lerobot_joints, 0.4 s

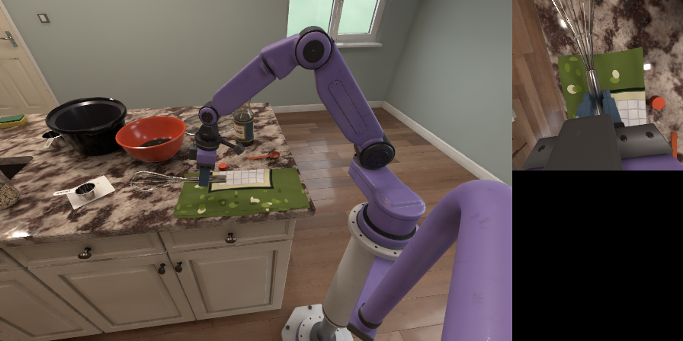R joints 44 -75 34 95 5 39 -17, 481 155 71, 15 15 -98, 71 -70 0, 22. Camera 33 472 524, 48 -62 -62, -79 -61 0
{"j1.pos": 43.8, "j2.pos": -75.3, "j3.pos": 34.4, "j4.pos": 94.9, "j5.pos": 4.5, "j6.pos": 38.6, "j7.pos": -17.4, "grip.pos": 23}

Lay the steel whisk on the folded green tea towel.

{"j1.pos": 53.6, "j2.pos": -80.8, "j3.pos": 23.9, "j4.pos": 113.4, "j5.pos": 6.8, "j6.pos": 31.4, "j7.pos": -23.4, "grip.pos": 0}
